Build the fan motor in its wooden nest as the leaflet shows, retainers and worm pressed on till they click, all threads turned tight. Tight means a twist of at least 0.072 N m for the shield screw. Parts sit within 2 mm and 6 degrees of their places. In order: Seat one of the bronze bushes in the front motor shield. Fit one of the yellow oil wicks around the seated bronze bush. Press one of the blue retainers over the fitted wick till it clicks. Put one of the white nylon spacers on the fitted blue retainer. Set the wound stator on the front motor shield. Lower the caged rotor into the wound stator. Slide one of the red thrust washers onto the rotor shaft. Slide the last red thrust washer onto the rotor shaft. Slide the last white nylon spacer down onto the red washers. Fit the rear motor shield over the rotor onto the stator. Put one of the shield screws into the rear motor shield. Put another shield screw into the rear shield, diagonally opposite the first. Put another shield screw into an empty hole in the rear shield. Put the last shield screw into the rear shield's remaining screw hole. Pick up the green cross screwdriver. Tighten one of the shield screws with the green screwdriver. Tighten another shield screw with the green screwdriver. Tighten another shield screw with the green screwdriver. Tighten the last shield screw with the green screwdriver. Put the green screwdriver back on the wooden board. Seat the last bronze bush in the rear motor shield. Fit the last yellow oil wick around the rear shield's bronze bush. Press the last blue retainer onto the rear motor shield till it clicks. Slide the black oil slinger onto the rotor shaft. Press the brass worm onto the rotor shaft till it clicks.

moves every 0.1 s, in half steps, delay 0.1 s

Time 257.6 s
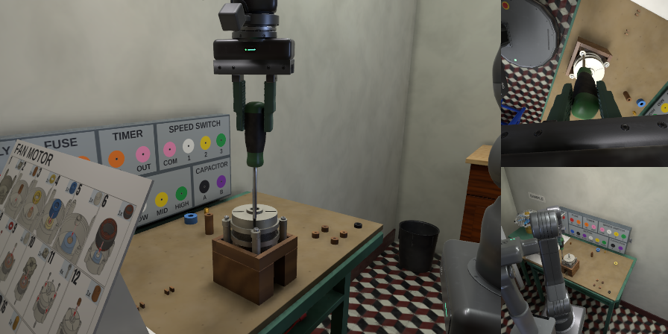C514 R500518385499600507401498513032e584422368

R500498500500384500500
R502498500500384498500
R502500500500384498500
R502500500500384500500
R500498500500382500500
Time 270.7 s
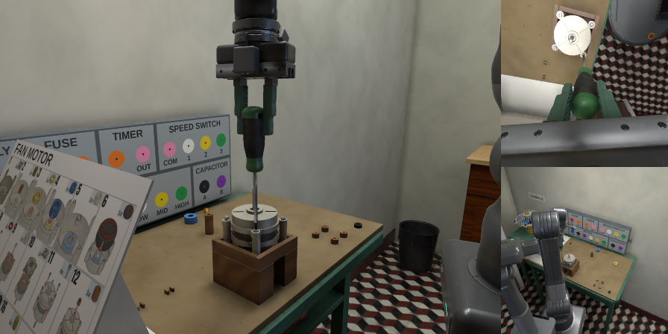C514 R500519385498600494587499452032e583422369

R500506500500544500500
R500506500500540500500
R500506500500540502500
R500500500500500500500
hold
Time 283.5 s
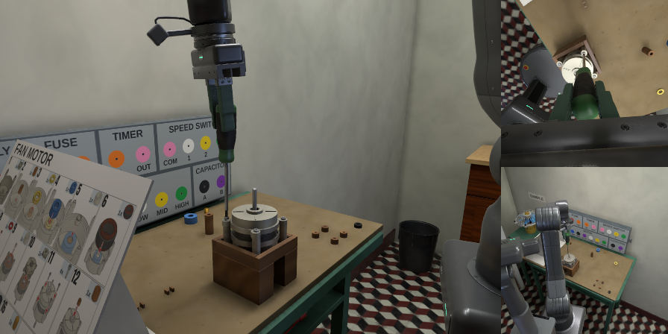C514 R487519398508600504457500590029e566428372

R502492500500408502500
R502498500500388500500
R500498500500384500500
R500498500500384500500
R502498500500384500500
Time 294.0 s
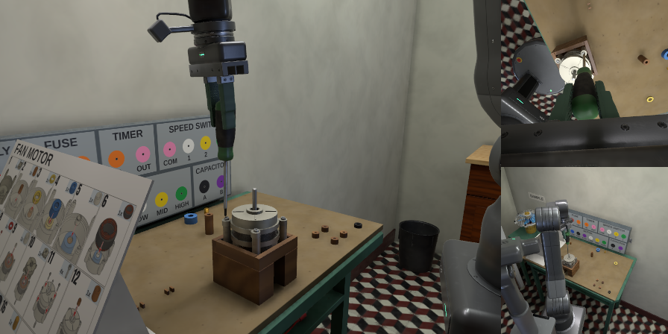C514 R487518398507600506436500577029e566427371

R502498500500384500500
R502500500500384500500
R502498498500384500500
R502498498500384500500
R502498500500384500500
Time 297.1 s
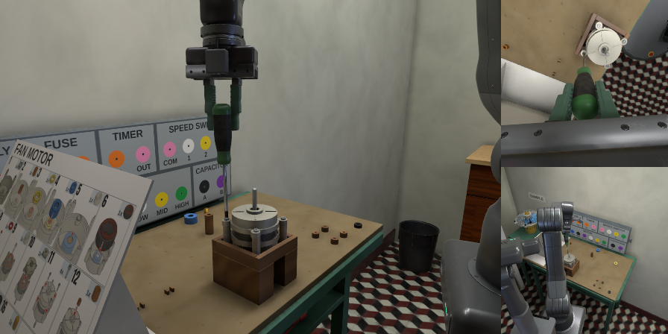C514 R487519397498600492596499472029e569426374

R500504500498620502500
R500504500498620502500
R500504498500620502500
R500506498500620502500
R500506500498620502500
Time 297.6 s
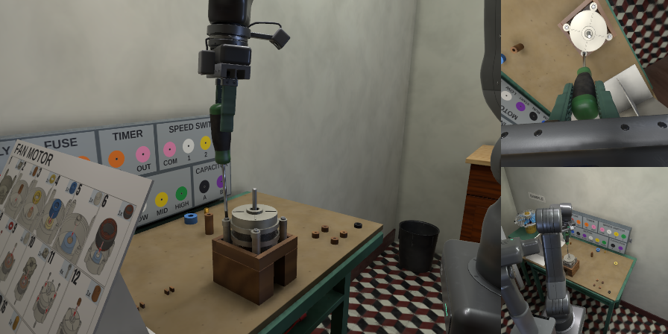C514 R487519398492600498520500402029e573425372

R500506500498620502500
R500506500498620502500
R500506500500620502500
R500506500500620502500
R500506500500620502500
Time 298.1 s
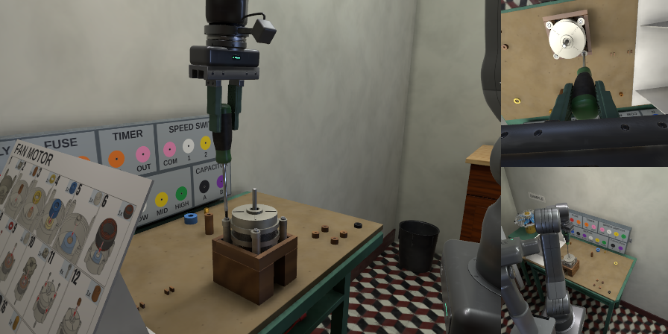C514 R487519398495600507422500437029e572425371

R500506500500620502500
R500506500500620502500
R502506500502620502500
R502506498502620502500
R502506498502620502500
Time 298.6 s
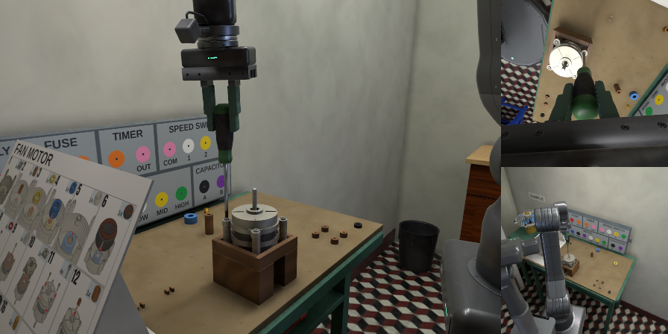C514 R487520398504600508408501540029e567427371

R502504500500612502500
R502496500500566502500
R500490500500510502500
R500488500500452502500
R502492500500408502500
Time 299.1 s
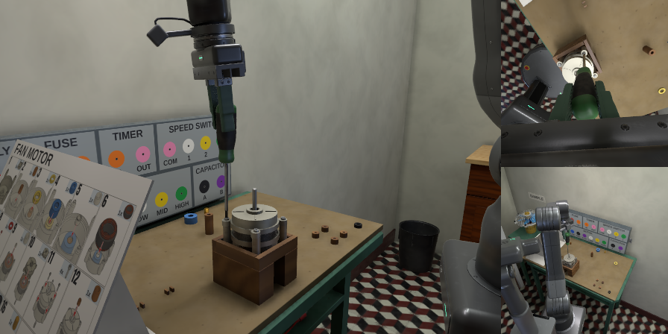C514 R487519398508600504454500589029e566428372

R504498501500388500500
R502498500500384500500
R502498500500384500500
R502498500500384500500
R502498500500384500500
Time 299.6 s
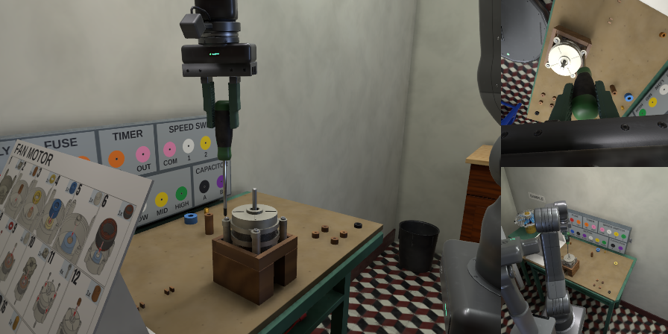C514 R487518398501600509401500513029e570426371

R500498500500384500500
R502498498500384500500
R502498498500382500500
R502498500500382500500
R502498500500384500500
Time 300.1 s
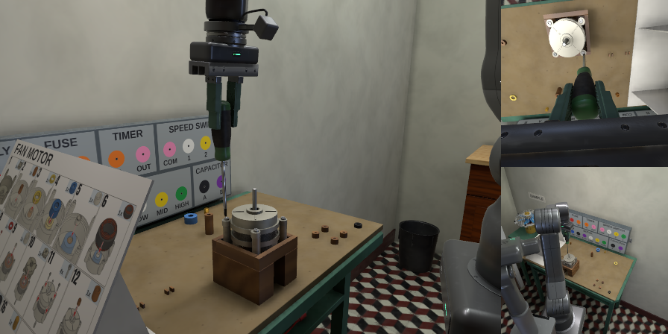C514 R487518397493600505442499419029e573425371

R502498498498384500500
R502498498500384500500
R502500500500384500500
R502498500500382500500
R502498500500382500500
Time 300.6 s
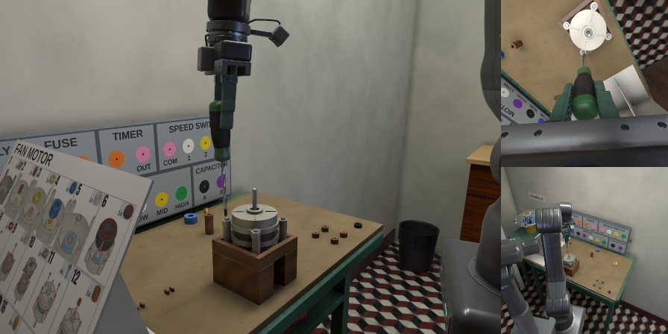C514 R487518397493600495543499410029e573425373

R504500501500384500500
R502498500500384502500
R502498500500384502500
R504498499500382500500
R504500499500390500500
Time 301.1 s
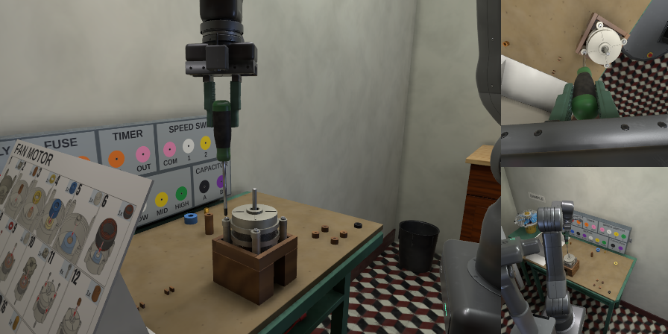C514 R487518397500600491600500496029e569426374

R502508500500432500500
R502512500500474500500
R504510501
hold
hold
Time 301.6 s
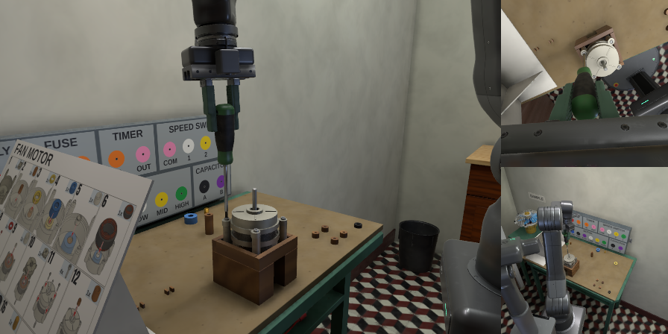C514 R487520397505600492588499547029e566427374

hold
R502504500500550500500
R500504500500598500500
R500504500500618500500
R500504498500620500500
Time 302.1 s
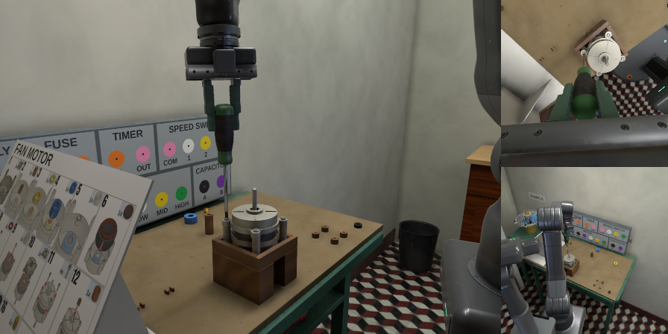C514 R487520397502600491599499515029e567427374

R502504498500620502500
R502506500500620502500
R500506500498620502500
R498506500498620500500
R498506500498620500500
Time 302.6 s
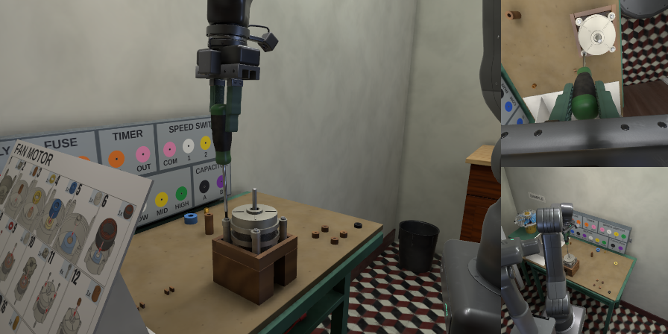C514 R487520398493600495559500420029e572425373

R500506500500620502500
R500506500500620502500
R500506500500620502500
R500506500500620502500
R500506500500620502500
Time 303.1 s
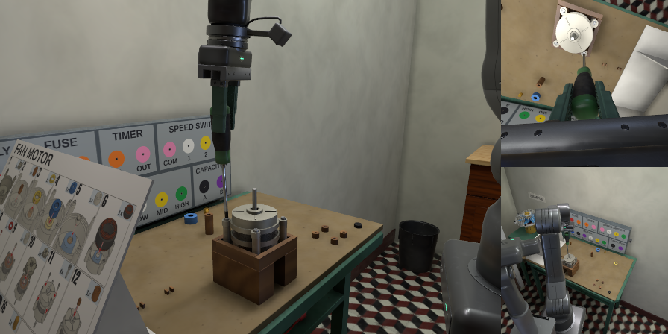C514 R487520398493600504456500410029e573425371

R502506500500620502500
R502506500500620502500
R502506500500620502500
R500506500500620502500
R500506500500622502500
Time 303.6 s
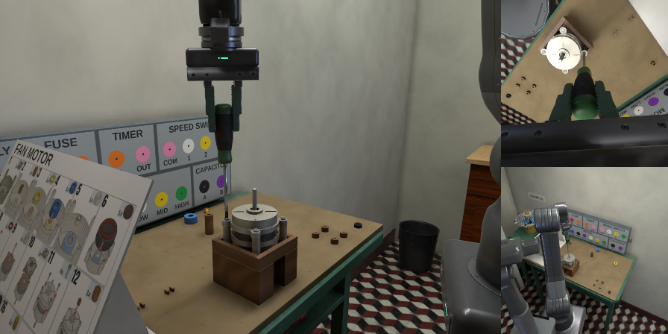C514 R487520398500600509400501497029e569426371

R502506498502622502500
R502506498502620502500
R502504500502610502500
R502496500500566502500
R502490500500512502500
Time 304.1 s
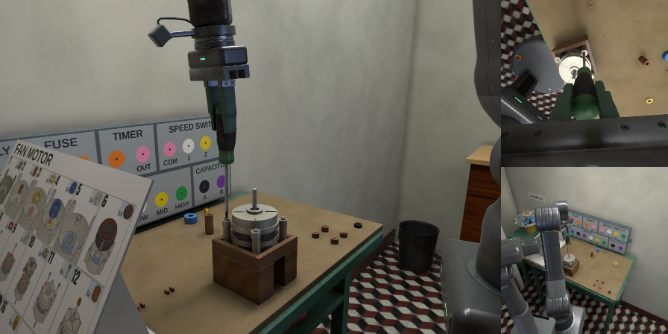C514 R487520397508600505449500586029e565428372

R502488500500452502500
R502492500500406500500
R502498500500388500500
R500498500500384500500
R502498500500384500500
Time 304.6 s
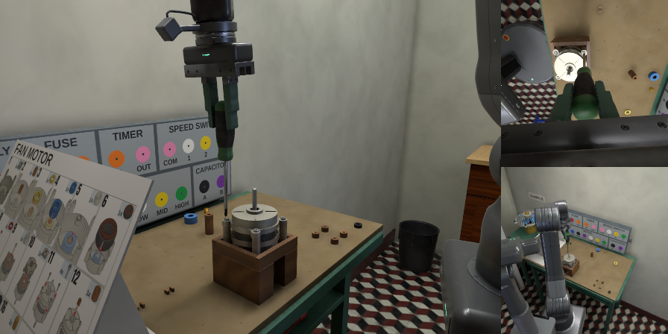C514 R487518398505600507415500553029e568427371

R502498500500384500500
R502498500500384500500
R502498500500384500500
R502498498498382500500
R502498498498382500500
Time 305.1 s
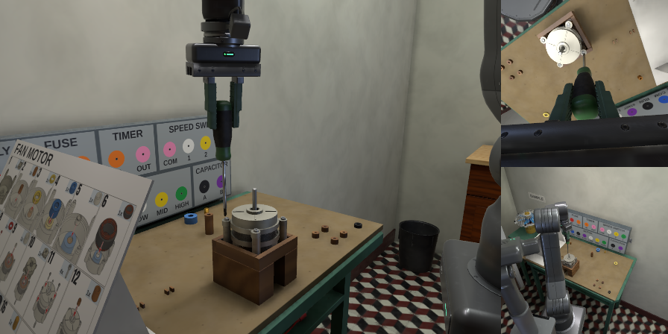C514 R487518398495600508413500451029e572425371

R500498500500384500500
R502498500500384500500
R502498500500384500500
R502498500500384502500
R502500500500382502500
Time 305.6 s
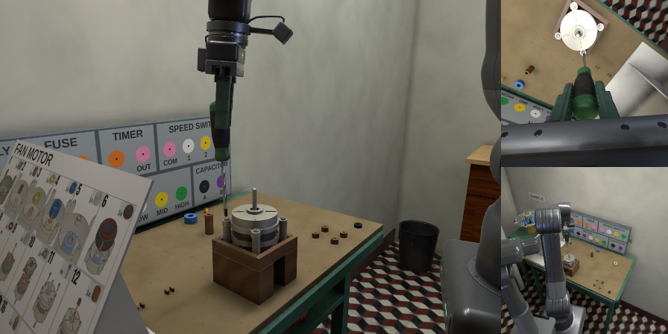C514 R487518397491600499502499400029e574425372

R502500498500382500500
R502498498500384500500
R502498500500384500500
R504498501500384500500
R504498499500382500500
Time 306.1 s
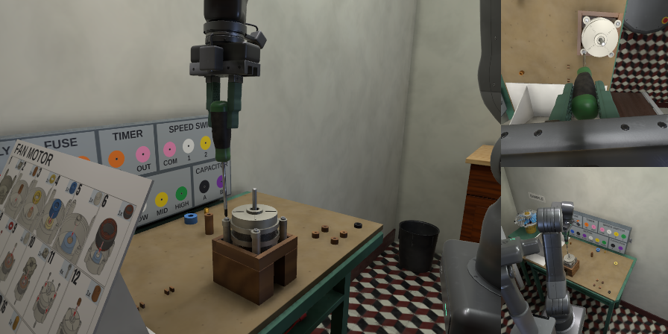C514 R487518397496600491589499455029e570426374

R504498499500382502500
R502500500500392502500
R502508500500432500500
R502514500500474500500
R504510501
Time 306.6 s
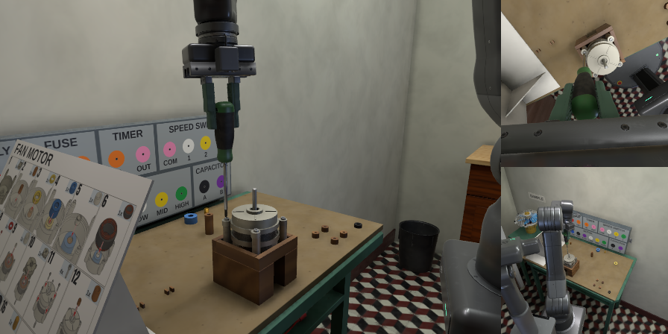C514 R487519397505600492589500545029e566427374

hold
hold
hold
R500504498500546500500
R500504498500590500500
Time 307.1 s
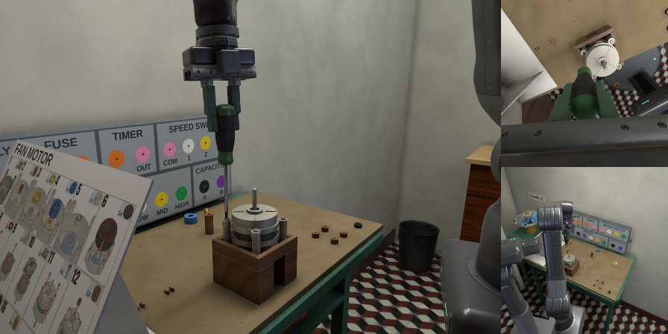C514 R487520397504600492590500544029e566427374

R502504500500608500500
R502506500498610500500
R502506500498612500500
R500506498500612500500
R500506498500612500500
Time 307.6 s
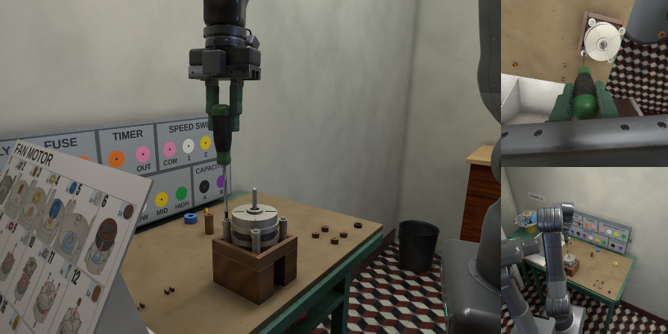C514 R487520398496600492586500450029e570426374

R500506498498610500500
R500506500498610502500
R500506500498612502500
R500506500498612502500
R500506498498612502500
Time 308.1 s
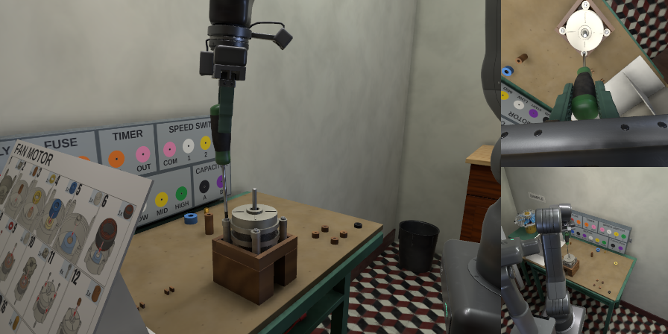C514 R487520398491600500504500400029e573425372

R500506498498612502500
R500506500498612502500
R500506500498612502500
R500504500500604502500
R500496498500562502500
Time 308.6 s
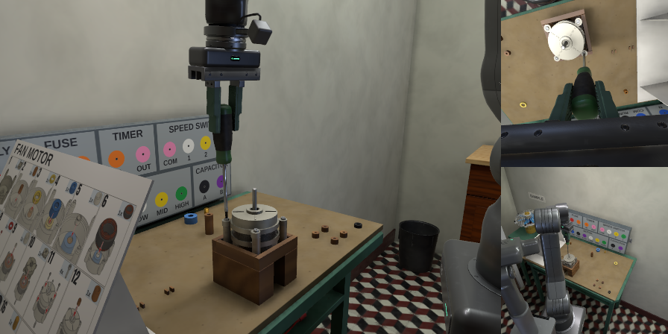C514 R487520398495600507418500442029e572425371

R500490500498516502500
R500488500498486502500
R502490498500472502500
R504498499500466502500
R502498500500464500500
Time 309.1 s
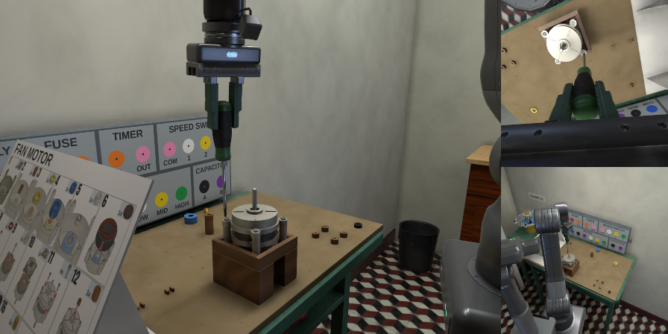C514 R487518397495600507417500444029e572425371

R502498502500464500500
R502498500500460500500
R502498498500436500500
R502498498500410500500
R502498500500396500500
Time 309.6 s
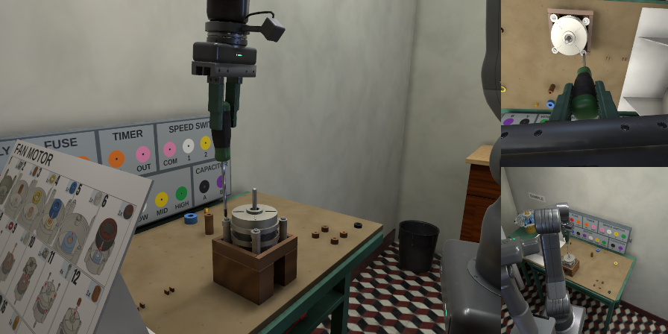C514 R487518397492600504452500412029e573425371

R502498500500394500500
R502498500500394500500
R502500498500392500500
R502500498500392502500
R502498500500392500500
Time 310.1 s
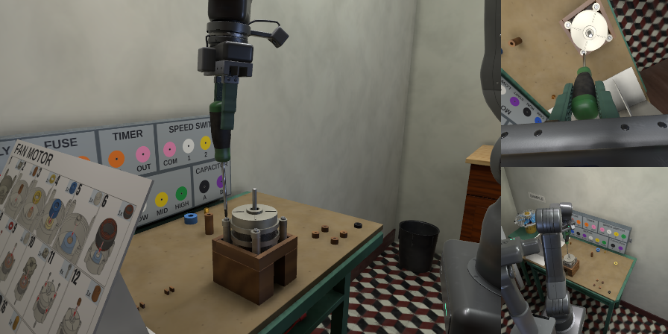C514 R487519397492600495547499412029e573425372

R502498500500392500500
R502500500500394500500
R502498498500394500500
R504498499500392500500
R504498499500392502500
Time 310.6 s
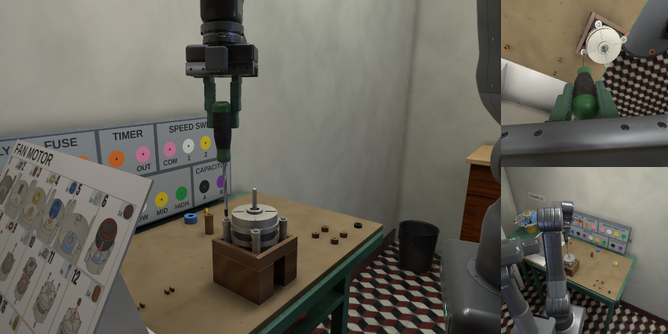C514 R487518397500600491600499491029e569426374

R502500500498400502500
R502506500500438500500
R502514500500476500500
R504510501
hold
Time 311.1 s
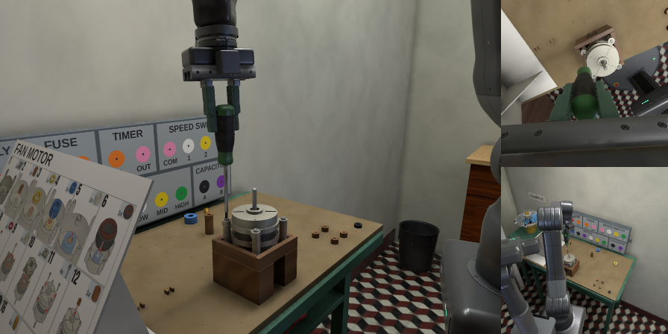C514 R487520397505600492588500547029e566427374

hold
hold
R500506498500550500500
R500506498500598500500
R500506498498618500500
R500506500498616502500
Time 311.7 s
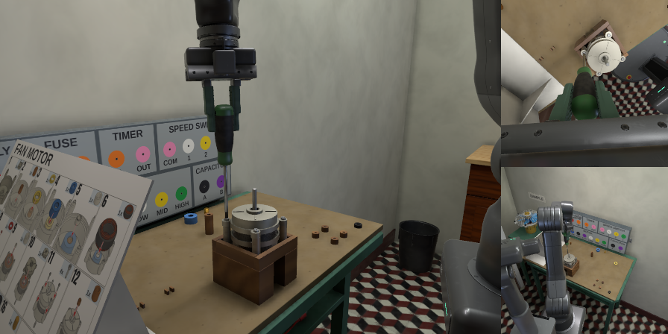C514 R487520397502600491599499516029e567427374

R500506498498592500500
R500506498498564500500
R500500500500488500500
hold
hold
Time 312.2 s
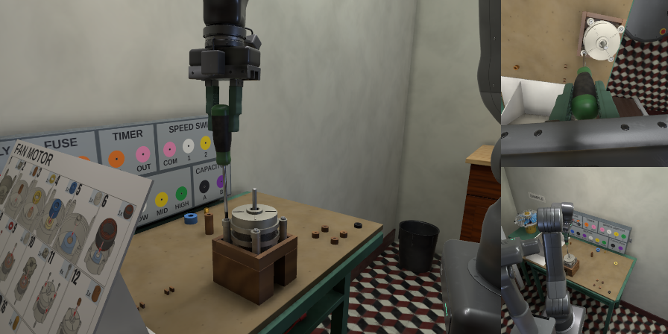C514 R487520397497600492592500462029e569426373

hold
hold
R502502500500534502500
R502504498499562504500
R502504498499546504500
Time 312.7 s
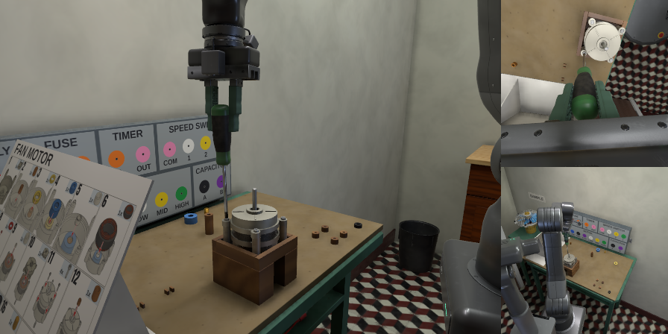C514 R487520397496600492588499453029e569426374

R500504498500520502500
R500504500
hold
R500504500498504502500
R500500500500494502500
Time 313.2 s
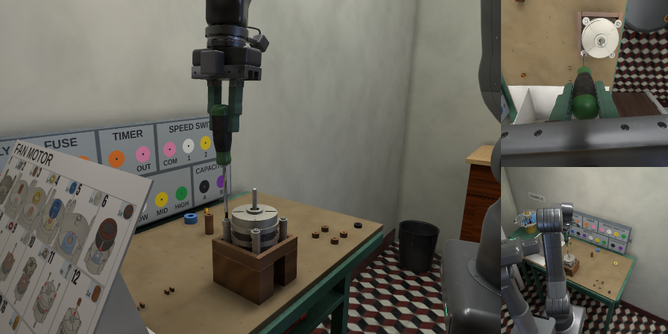C514 R487520397495600493582500443029e571426373

R500492498500486502500
R500472500500488502500
R502456502
R504464515502498498500
R502486531504496497500
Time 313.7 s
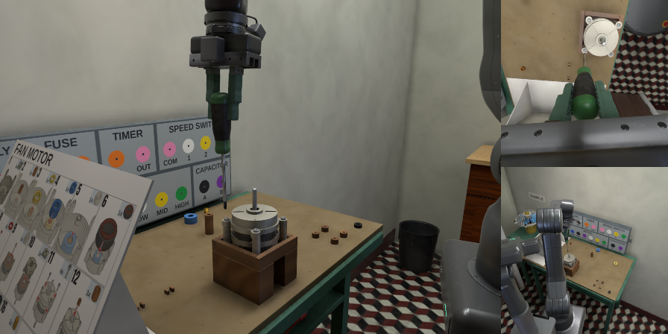C514 R487514398495600492586501449029e572425373

R499516552509494495500
R501540571513492496500
R503554585513490496500
R502560591515488494500
R502562593515488492500
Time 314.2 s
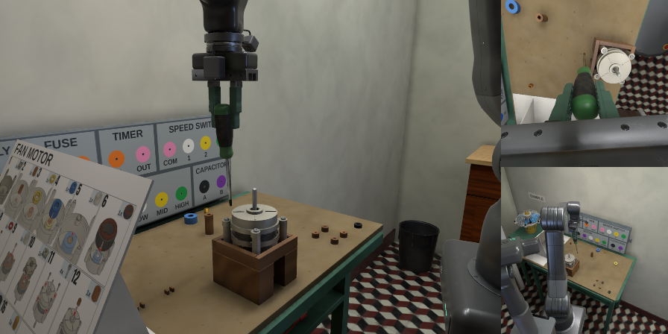C514 R487522415499600501589501455029e566428377

R502562593517488492500
R501562595517488494500
R502562591515490494500
R500560579513490496500
R500558563513492496500
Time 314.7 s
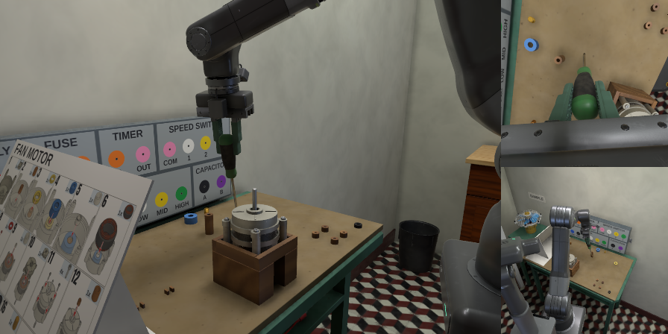C514 R487539440506599515594500465029e553435387

R501552536
R502544512
R502532500
R502524498
R500512498
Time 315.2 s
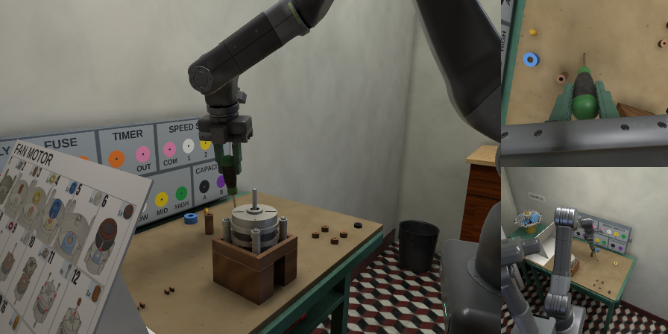C514 R487552447507598519595500467029e545441392

hold
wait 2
R502500500500498502508
R501502496
R496508483496500503500
R491516464489500505500
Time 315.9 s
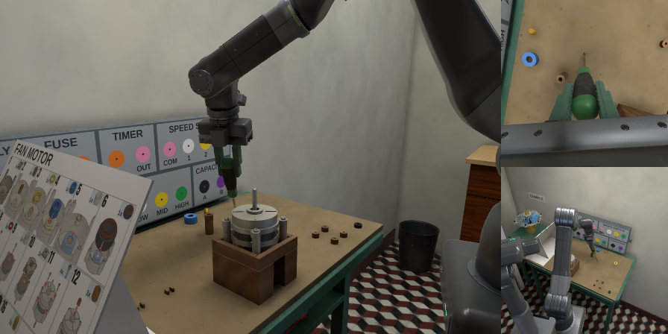C514 R487552447506598520595500468029e545442393

R486530442481500506500
R481540433481500508500
R479550431483500508500
R481558433483500506500
R482562441487500504500
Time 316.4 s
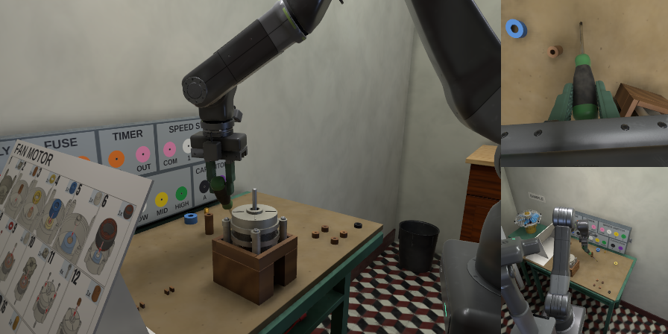C514 R482561433502600508595501468030e541443390

R485568450489500505500
R487572458492500503500
R490574466
R495562477
R498546486
